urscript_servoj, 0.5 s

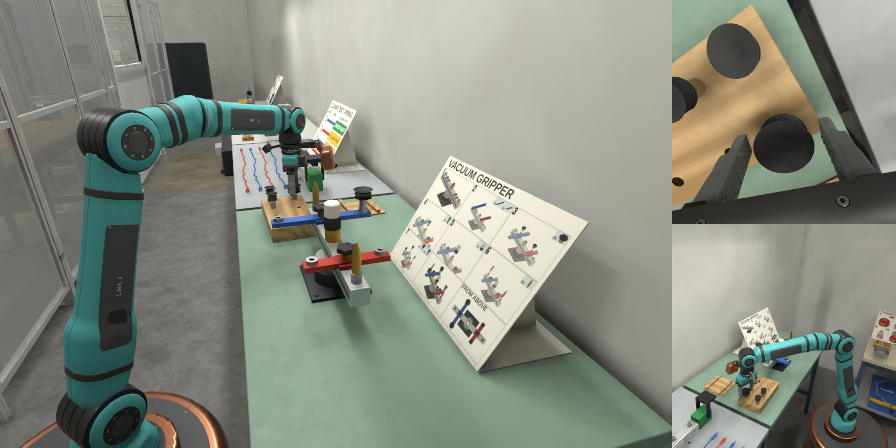R joints -20 14 86 0 80 60, 751 257 85, 0 0 -100, 64 77 0, 66. Camera 89 -813 513, 56 72 -41, 78 -62 -2
servoj([-0.3570, 0.2370, 1.4969, -0.0007, 1.4011, 1.0558])
rq_move(101)

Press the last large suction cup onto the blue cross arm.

servoj([-0.3575, 0.2384, 1.4818, -0.0023, 1.4181, 1.0565])
rq_move(166)
